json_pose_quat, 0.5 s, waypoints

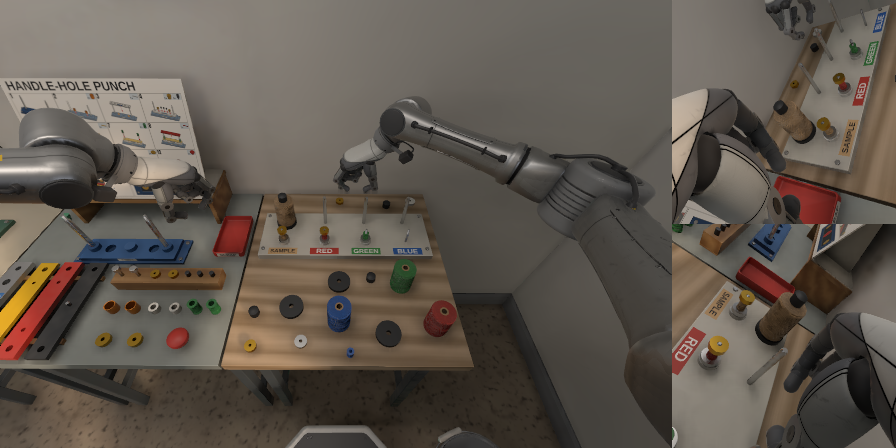R 704 -55 147, 1 -3 -100, 12 99 -3, 19, tips 16 26 122, 17 76 124, 7 47 80, -11 44 71. L 549 299 223, 0 0 -100, -70 71 0, 12, tips 16 -31 122, 18 -71 123, 7 -47 80, -11 -43 71. Base. Head 0 48. Camera 135 1 648, 67 0 -75, 0 -100 0
{"right": {"position": [0.704, -0.055, 0.147], "rotation": [0.005, 0.062, 0.998, -0.014], "gripper": 0.019, "thumb": [0.016, 0.026, 0.122], "index": [0.017, 0.076, 0.124], "middle": [0.007, 0.047, 0.080], "ring": [-0.011, 0.044, 0.071]}, "left": {"position": [0.549, 0.299, 0.223], "rotation": [0.001, 0.381, -0.925, 0.002], "gripper": 0.012, "thumb": [0.016, -0.031, 0.122], "index": [0.018, -0.071, 0.123], "middle": [0.007, -0.047, 0.080], "ring": [-0.011, -0.043, 0.071]}, "base": [0.000, 0.000, 0.000], "head": [-0.002, 0.837]}

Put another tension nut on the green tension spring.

{"right": {"position": [0.791, -0.019, 0.096], "rotation": [0.110, 0.193, 0.975, -0.023], "thumb": [0.015, 0.026, 0.122], "index": [0.017, 0.076, 0.123]}, "left": {"gripper": 0.013, "middle": [0.006, -0.047, 0.080]}}
